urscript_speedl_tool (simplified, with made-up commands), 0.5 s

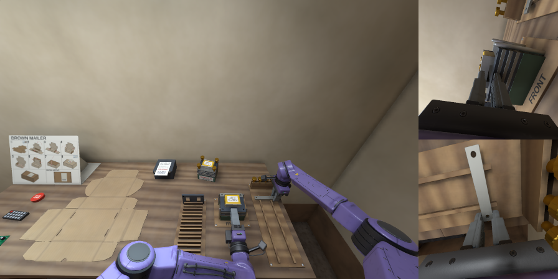R 360 695 476, -1 100 0, 1 0 100, 19. L 110 629 350, 1 3 100, 0 100 -3, 16. Base. Camera 1564, 0 56 83, 100 0 0

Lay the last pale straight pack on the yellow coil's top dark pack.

right: speedl(in_tool([0.024, -0.019, -0.112, 0.00, 0.00, 0.00]), a=5)
right: rq_move(255)
left: speedl(in_tool([-0.019, -0.019, -0.084, -0.43, 0.00, 0.00]), a=5)
left: rq_move(212)
set_base([0.000, 0.000, 0.000])
